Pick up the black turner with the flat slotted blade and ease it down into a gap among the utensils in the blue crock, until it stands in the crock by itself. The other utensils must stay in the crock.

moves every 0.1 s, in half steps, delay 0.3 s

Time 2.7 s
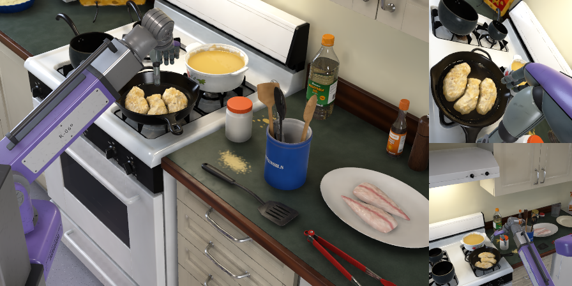C536 R468748670500600500509500600093t515490622i521603619m504605623r487605619l472601598e452710629

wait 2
Ri501500500r500493502l500498501
Ri502500500m501500500r500464501l501481507
Rm502500500r501442485l504457503
Rm502500500r503439464l509440482
Ri501500500r504461462l509452467
Rr503484472l507474470
Rl503493484
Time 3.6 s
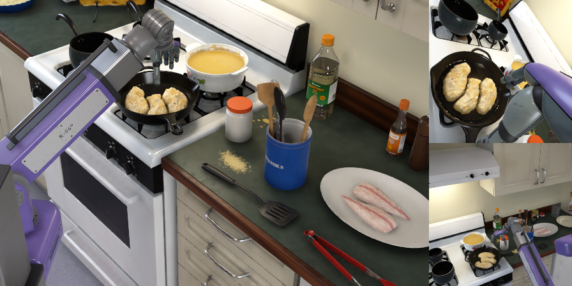C536 R468748670500600500509500600093t515490622i523603619m505605623r487558615l474571605e452710629

hold
R503502494500502500500t500501500m500499500l501500498
R508504487r500500498
R519510473502506502500t500503500i500497501m500497500
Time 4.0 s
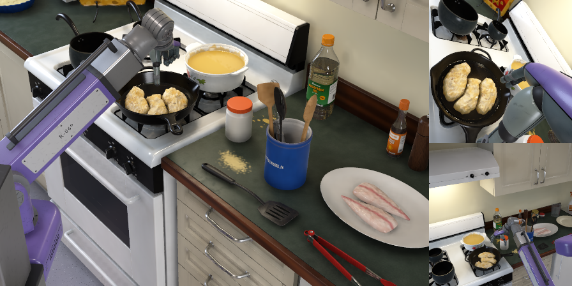C536 R468748670500600500509500600093t515490622i524603619m506605623r491532580l481533572e452710629

R529518460502510502500t500508501m500496500r500499498l501499499
R541524444502514502500t500501500i500499500m500499500r500500499
R552530431502518502500t500503500i500498501m500497500
R559536420501520504500t500503499i500495501m500495500
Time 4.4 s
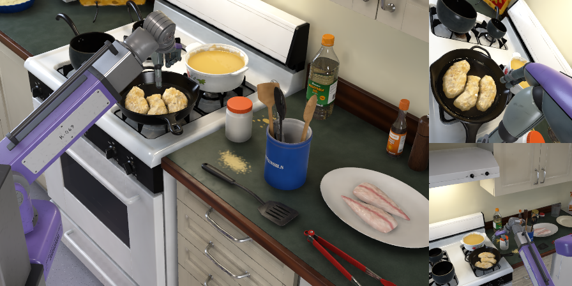C536 R471749666499600501512499599093t515492622i524602620m506603623r491532579l482533571e454712624

R560536416501522504500i500492502l500501501
R562536417502522502500t500506500i500493502m500493500
R562538417502522502500t500505500i500493502
R562540415502522502500t500508500i500492501m500493500
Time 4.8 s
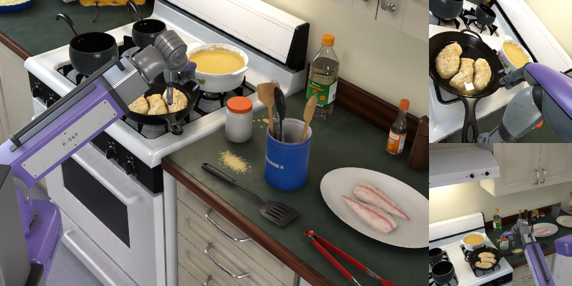C536 R482756651496600503525498597086t515497622i524598621m506598623r492532578l482532570e461719610

R560538416501524504500t500509500i500492501m500492500
R560540416501526504500t500510500i500494500m500490500
R562542417501526504500t500509500i500495500m500490500
R562542419501526504500t500507500i500493500m500489500
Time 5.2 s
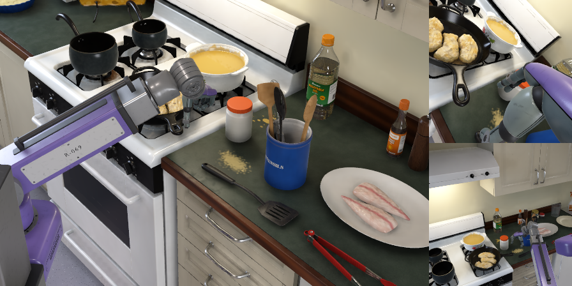C536 R495765633494600506541497591070t515505622i524588623m506591623r491532578l482532571e469727595

R561542421502528502500t500506500i500495500m500495500
R561542425502526502500t500506500i500495500m500495500
R559544433502524502500t500506500i500495500m500495500
R559544447500518502500t500506500i500495500
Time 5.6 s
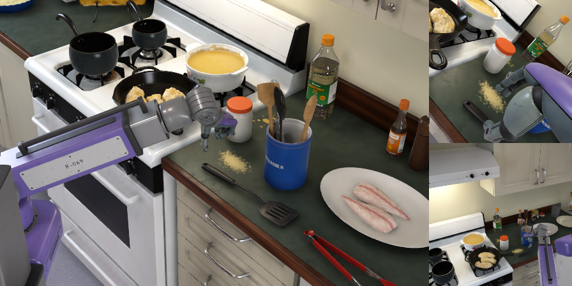C536 R509774615491599510558497581049t515515622i524580623m506578623r491532578l482533571e477734581

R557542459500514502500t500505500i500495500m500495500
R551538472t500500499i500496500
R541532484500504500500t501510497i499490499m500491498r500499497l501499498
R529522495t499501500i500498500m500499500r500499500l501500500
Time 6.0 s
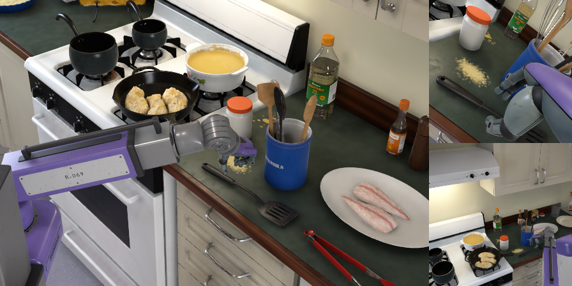C536 R521784601491599513570497571037t515522622i524574623m506573623r491532578l482533571e486742571

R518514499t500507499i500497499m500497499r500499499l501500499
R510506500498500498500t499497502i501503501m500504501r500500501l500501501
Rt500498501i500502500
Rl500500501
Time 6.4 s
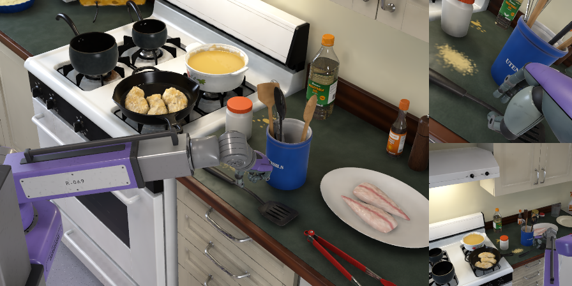C536 R530790598490599514572498569026t515527621i523568623m506567622r492531578l482532570e493746569

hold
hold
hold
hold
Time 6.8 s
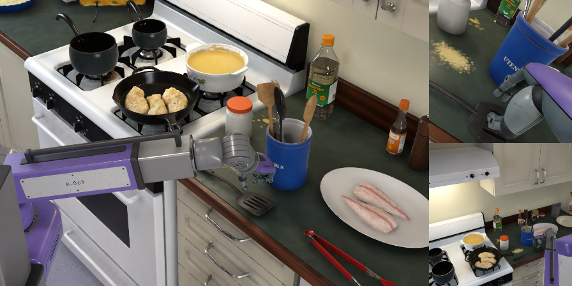C536 R531791598491599513572497569030t515526622i523570623m506570623r492531578l482532570e493747569

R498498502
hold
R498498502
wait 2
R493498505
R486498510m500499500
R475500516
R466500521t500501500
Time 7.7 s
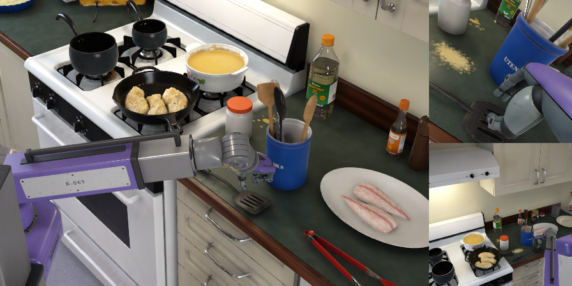C536 R530791598491599513572497569030t515525622i523570623m506570623r492531578l482532570e492746570

R457500528t500503499i500501500r500500499
R451500531t500507498i500499500m500497499r500499497l501500499
R453500529t500501500m500499500r500500499l500500501
R462500524t500502500i500500501m500498500l501500500
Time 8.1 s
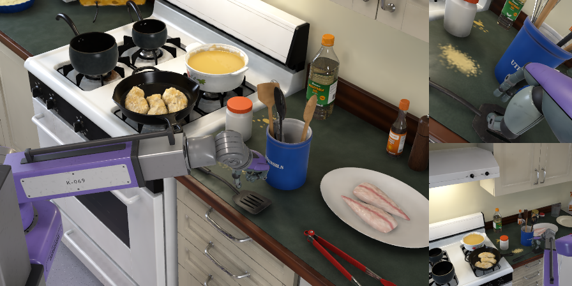C536 R525791602491599513572497569029t515526622i523570623m506569623r492531578l482532570e486747573

R473500518t501506499i500498500m500496499r500500497l501500498
R482500511t500498501i500499500m500501500r499500500l500501501
R491500507r500500501
hold
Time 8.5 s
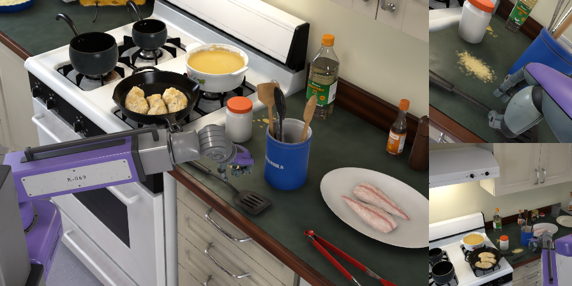C536 R516791607491599513572497569025t515529621i523570623m506567623r492531578l482532570e478747577

R500498500500502500500
Rt500499500
R498498500500500500500
R498500502t500501500i500499500m500499500
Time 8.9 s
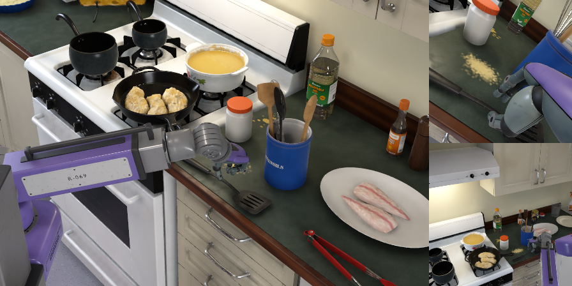C536 R514791608491599513572497569026t515527622i523568623m506569623r492531578l481533571e477747578

R500504502t500505499i500498500r500500499l501500500
R502506502t501509497i500496499m500497499r500499496l501499497
R502508502t500499500i500499500m500499500r500500499l501500500
R500508502t500497501i500501500l500500501
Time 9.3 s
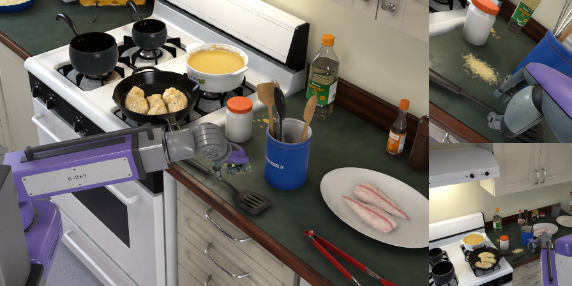C536 R514791608491599513572497569025t515528622i523567623m506568623r492531578l482533571e476748578

R499508504
R499508504
R500508502
R500510500
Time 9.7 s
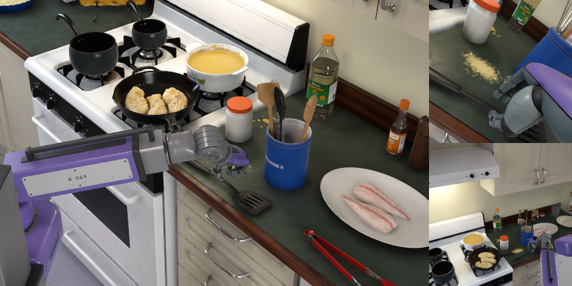C536 R515793609491599513572497569023t515529622i523567623m506567623r492531578l482532570e477749578

R500510500
R498510500
R498510502
R500510502
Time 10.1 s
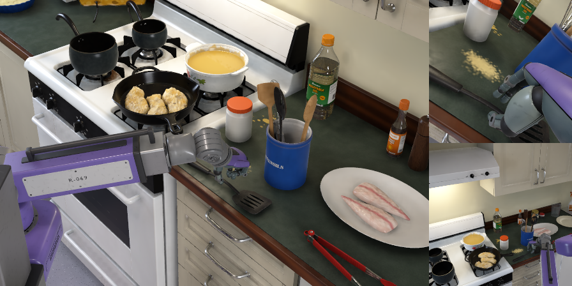C536 R515796609491599513572497569024t515528622i523567623m506567623r492531578l482532570e477751579

R500510502
R498510500
R498510500
R500510500
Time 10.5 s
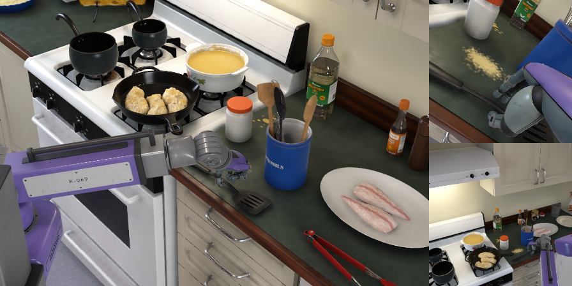C536 R515798609491599513572497569024t515528622i523567623m506567623r492531578l482532570e477753579

R500510502
R498508502
R498504500
hold
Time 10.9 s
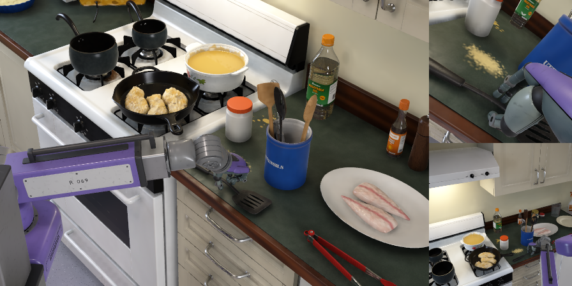C536 R515800609491599513572497569024t515528622i523567623m506567623r492531578l482532570e477755579

R500498500
hold
hold
R498500502
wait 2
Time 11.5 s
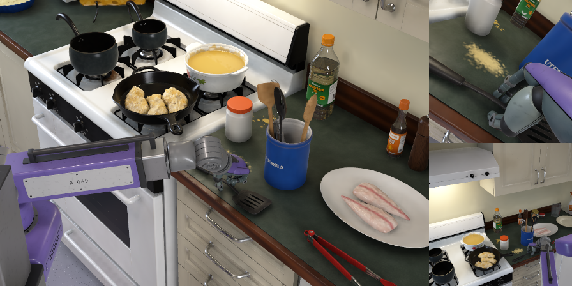C536 R515801609491599513572497569024t515528622i523567623m506567623r492531578l482532570e477755578

Rt500504500i500498500m500497500
Rt500505500i500496500m500496500
Rt500505500m500496500
Rt500505500i500496500m500496500
Rt500504500i500496499m500496500
Rt500504500i500496499m500496500
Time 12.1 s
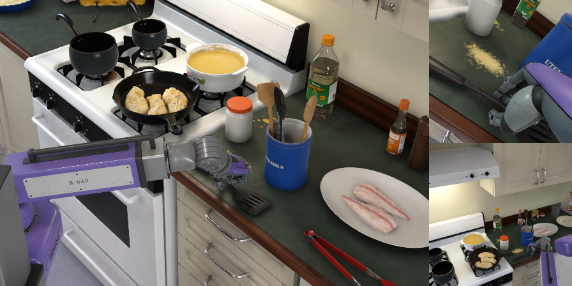C536 R515801609491599513572497569016t515533622i523564623m506564623r492531578l482532570e477755579

Rt500504500m500496501
Rt499504500i500499500m500496500
Rt499504500m500495500
Rt500500499m500494500
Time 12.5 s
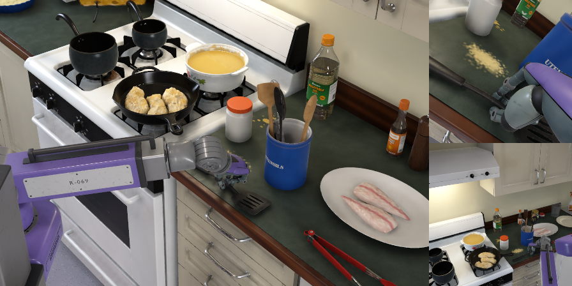C536 R515801609491599513572497569007t516538622i523560622m506559623r492531578l482532570e477755579

Rm500499500
Rt500500499i500499500m500500499
hold
Rt500501500
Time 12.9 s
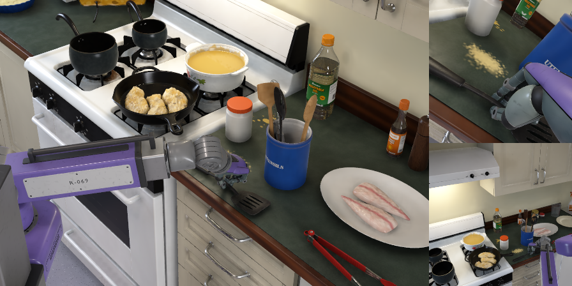C536 R515801609491599513572497569006t515537622i523559622m506556624r492531578l482532570e477755579

R500500500i500496499
hold
Ri500499500
Rt501513495i499497499m500495498r500499498l501500499
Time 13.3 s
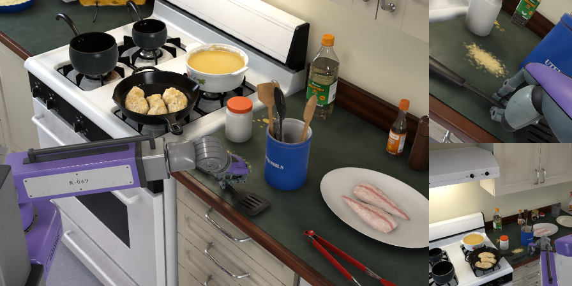C536 R515801609491599513572497569006t515537622i524558622m506557623r492531578l482532570e477755579

Rt503524489i498490497m499489495r500499496l501499496
Rt505531483i497484495m499484492l502499496
Rt504526485i497484494r500499496l502499496
R498494502t504525486i497484494r500499496l502500496
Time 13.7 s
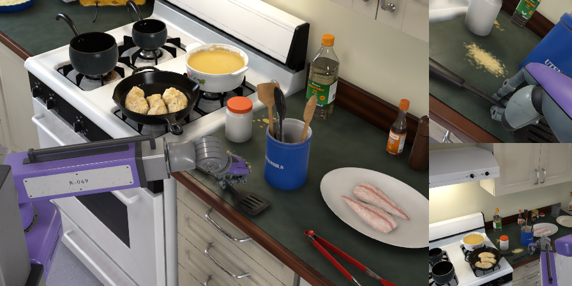C536 R515801609491599513572497569000t515542621i524557622m506555622r492531576l482532569e477755579

R498486502t503521489r500499496l501500496
R500478500t503518491i497487495m502497499r500499496l501499496
R498466502t502514493i497490496m502499500r500499496l501499496
R495452503m502498500r500499496l501500496
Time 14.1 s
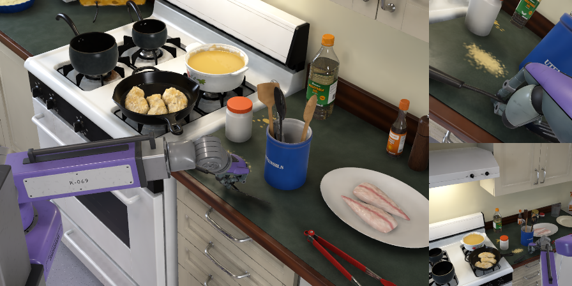C536 R515800609491599513572497569000t516549618i524553621m503547618r492530572l483531563e477754579

R493440507t503517491i496488496m500494498r500499496
R490434511500498500500t503520489i496487495m500492496r500499496
R488440512t504523486i496486494m500491494r500500496l500501499
R488450512m501492495
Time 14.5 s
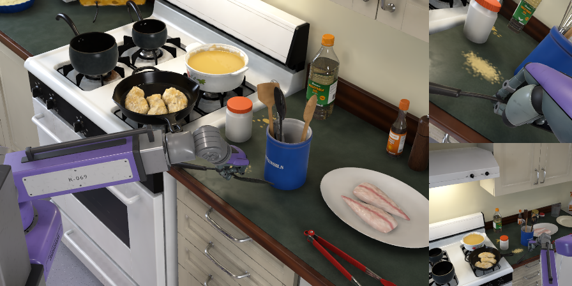C536 R514790610491599513572497569000t516548619i524553621m505547620r492528568l484530558e476747579

R491466509
Rr499501498
R498496502
hold
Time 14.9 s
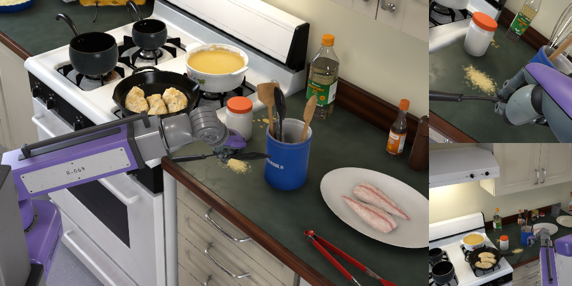C536 R512780612491599513572497569000t515550618i522555621m505546619r492528565l483531557e475738581

hold
R497496493500498500500
R495492483498494498500
R491488468495490495500
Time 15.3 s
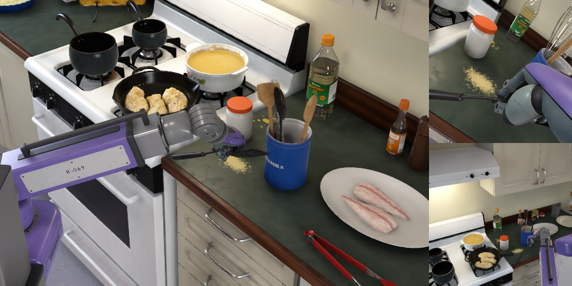C536 R512779612491599513572497569000t515550618i522555621m505546619r492529564l483531557e475738581

R486482459493486495500
R485472457489484492500
R486464461485486490500
R490456476484490485500
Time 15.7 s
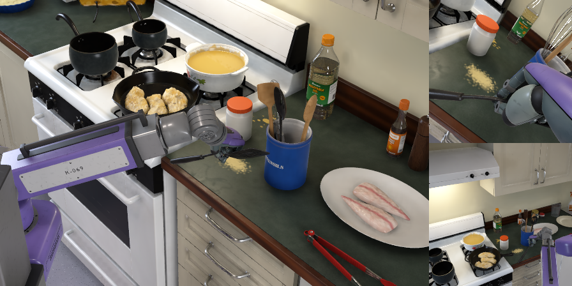C536 R510777606493599509567498574000t515550618i522555621m505546619r492529564l483531557e474736576

R495446493481494483500
R501440516479500480500
R508434538477506478500
R511432556478510476500
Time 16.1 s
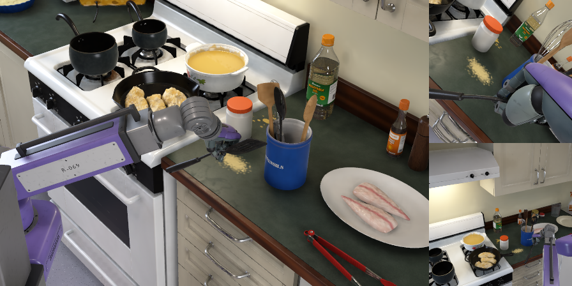C536 R508768600503600497561500580000t515550618i522555621m505546619r492529564l483531557e469727575

R514430567478514474500
R517430572478516472500
R517430574478516472500
R517430574478516474500
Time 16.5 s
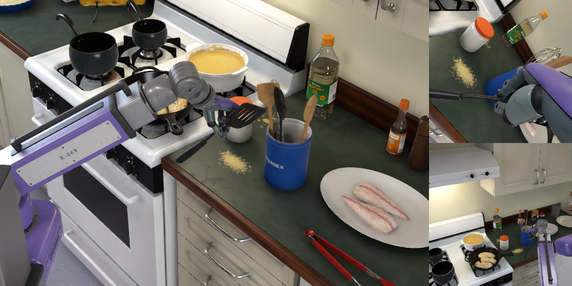C536 R511753610519596480566502575000t515550618i522555621m505546619r492529564l483531557e465716591

R517430572478516474500
R517430572478514472500
R517432572478514472500
R519434570478514474500
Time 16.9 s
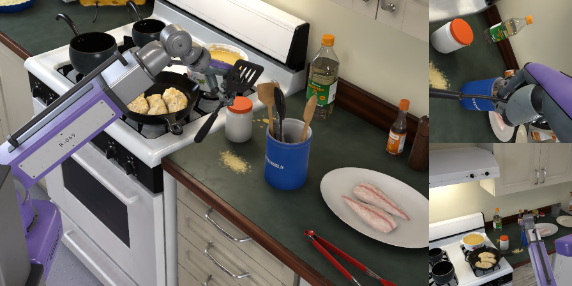C536 R516738624533586461575500566000t516550618i522555621m505546619r492529564l483531557e461706614

R526438565478514474500
R538446555481512479500
R549456548482508483500
R563466536486504488500
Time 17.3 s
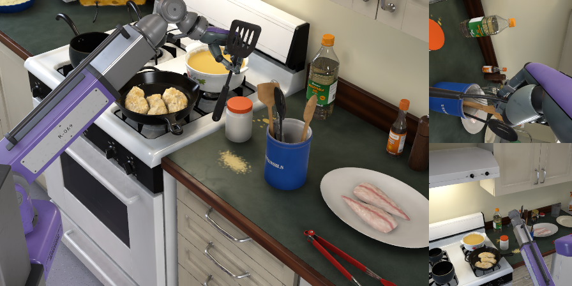C536 R521723639543571444582495557000t516550618i522555621m505546619r492529564l483531557e461700636

R574476528489500492500
R589484516490498498500t504521487
R596492507491496503500
R597498499495496503500
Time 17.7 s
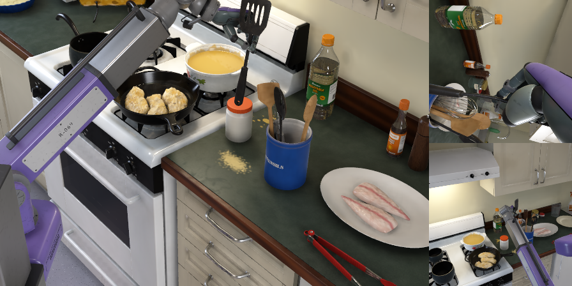C536 R535715647547560435584494554000t516550618i522555621m505546619r492529564l483531557e472696649

R592500493495496503500
R580498482496500501500
R567498472496506501500
R553498460496510499500
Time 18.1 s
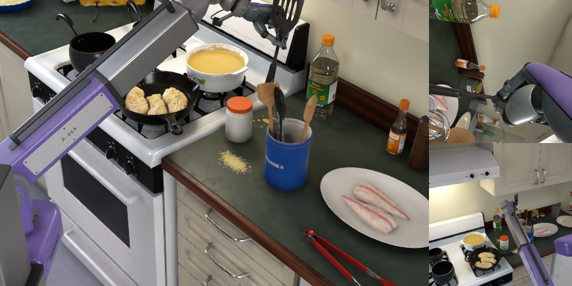C536 R555714648546558433583499556000t516550618i522555621m505546619r492529564l483531557e492694651

R542498452496514499500
R529498448498516498500
R518498448498516498500
R512498453498516498500
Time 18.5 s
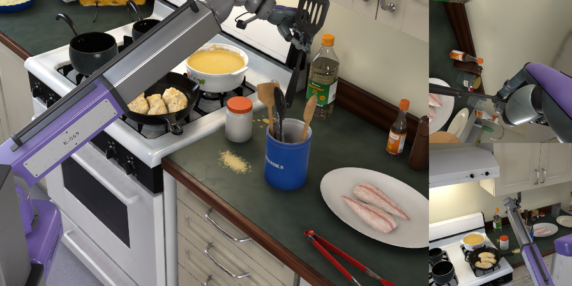C536 R568714640541556428587502550000t516550618i522555621m505546619r492529564l483531557e505693649

R508496461498514498500
R506496473498508498500
R503498482498506500500
R500498490498504500500
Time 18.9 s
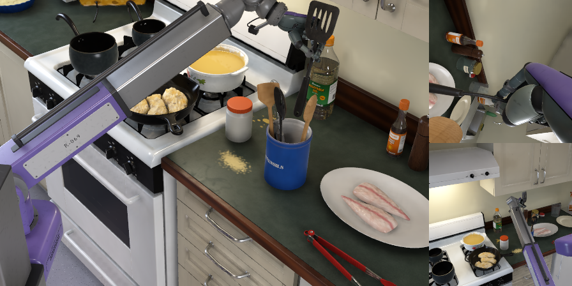C536 R571714630533555423592501540000t516550618i522555621m505546619r492529564l483531557e510694644

hold
hold
hold
hold
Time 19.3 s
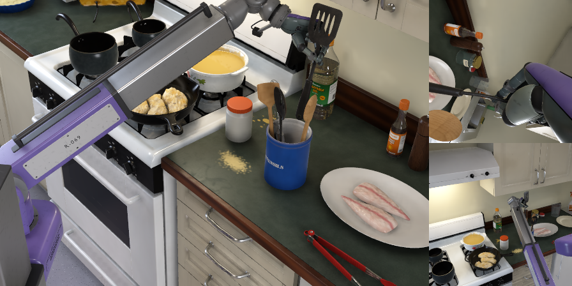C536 R572714627531553421593501537000t516550618i522555621m505546619r492529564l483531557e511694643

hold
hold
hold
R498502500500502500500
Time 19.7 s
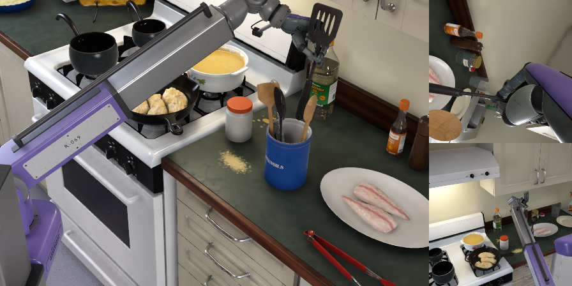C536 R572714627531553421593501537000t516550618i522555621m505546619r492529564l483531557e511694643

R498510500498504502500
R500520500493508503500
R502528500491510503500
R506540503489510504500
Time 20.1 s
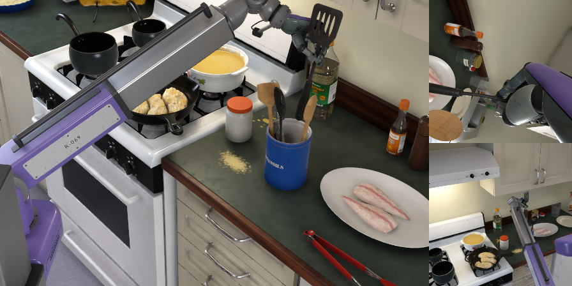C536 R572715627529553421593501536000t516550618i522555621m505546619r492529564l483531557e511695644

R506550503487510506500
R504554503487508504500
R502556502489508504500
R498554500491510503500
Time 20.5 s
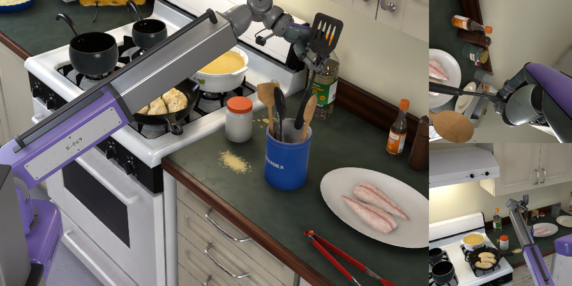C536 R573724627522547415596507528000t516550618i522555621m505546619r492529564l483531557e515704649

R497554495492512501500
R491550492494516499500
R487548490499516496500
R487546490499516496500
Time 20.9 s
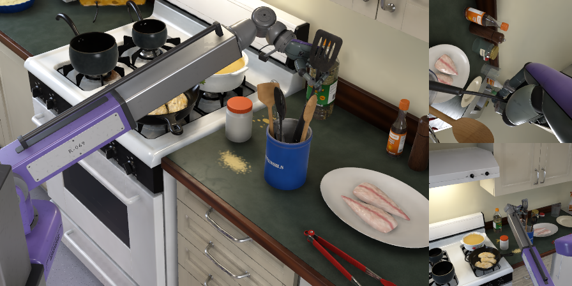C536 R573736627514541410597511520000t516550618i522555621m505546619r492529564l483531557e518716653

R487544490499514496500
R489542494501514496500
R491538494500512498500
R495532495498508500500
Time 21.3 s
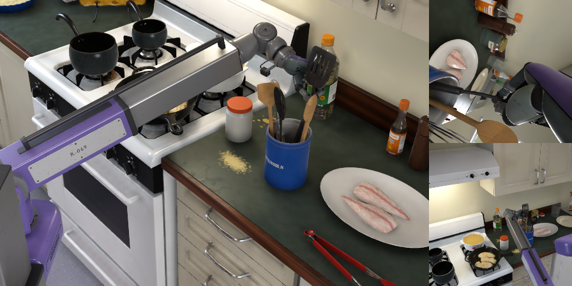C536 R570747625505539408599508509000t516550618i522555621m505546619r492529564l483531557e519727654

R496526497
R498520498500500502500
R498516500
R498510500
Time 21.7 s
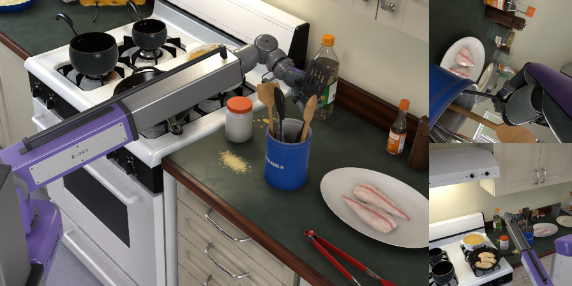C536 R569754624500539408600507503000t516550618i522555621m505546619r492529564l483531557e520734655

R498504500500500502500
hold
hold
Rt503516491i498488496m500494497
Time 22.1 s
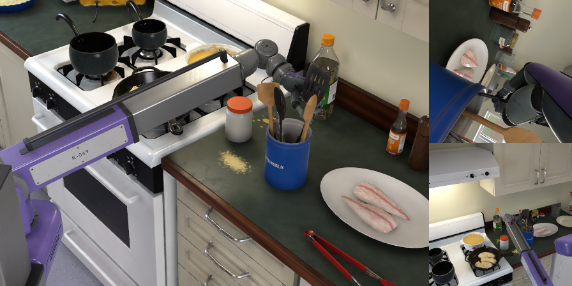C536 R569757624500538408600508503000t516550618i522555621m505546619r492529564l483531557e520736655

Rt501506497i500496499m500498499r500500499
Rt499500500i500499500m499500500r500500501l501500500
Rt499500500i499500500m499501500r499500500l499500500
Rt499499500i499500500r500500499l499500500
